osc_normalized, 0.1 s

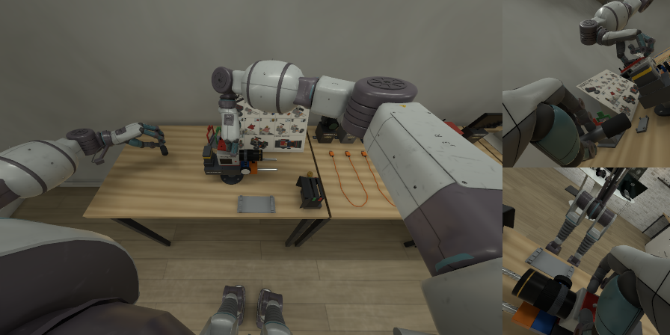R 560 146 195, 6 2 -100, -99 -9 -6, 17, tips 25 32 134, 26 83 134, 9 56 79. L 590 515 156, 40 -50 -77, -47 61 -64, 14, tips 22 -39 153, 34 -73 155, 9 -74 154. Base. Head 8 54. Camera 100 10 718, 58 8 -81, 14 -99 0

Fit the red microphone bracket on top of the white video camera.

[-0.002, -0.004, 0.002, -0.020, -0.017, 0.008, 0.98, 0.000, 0.000, 0.000, 0.000, 0.000, 0.000, 0.000, 0.000, 0.000, 0.000, 0.000, 0.000, 0.000, 0.000, 0.000, 1.00, 0.000, 0.000, 0.000, 0.000, 0.000, 0.000, 0.000, 0.000, 0.000, 0.000, 0.000, 0.000, 0.000, 0.000]
